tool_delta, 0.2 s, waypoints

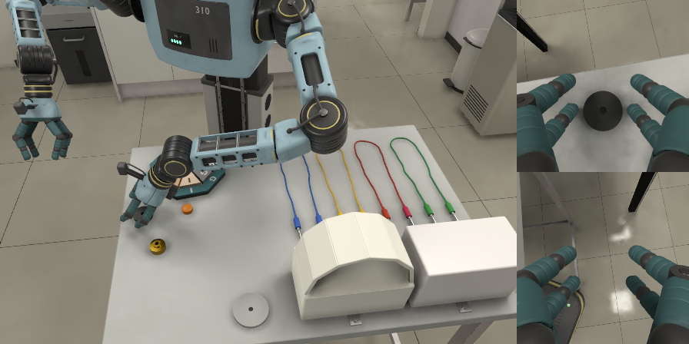R -529 676 735, -1 83 -56, -100 0 2, 52, tips 19 -34 131, 19 34 131, -19 34 131, -19 -34 131. L -301 758 626, -58 81 5, 7 0 100, 54, tips 19 35 131, 19 -35 131, -19 -36 131, -19 36 131. Base. Camera 786, -1 71 70, 100 1 0

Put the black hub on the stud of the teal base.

R500500500500500500501t500500500i500501500m500500500r500500500 L498500503500500500501t500500501i500500500m500500500r500500500 B500500500
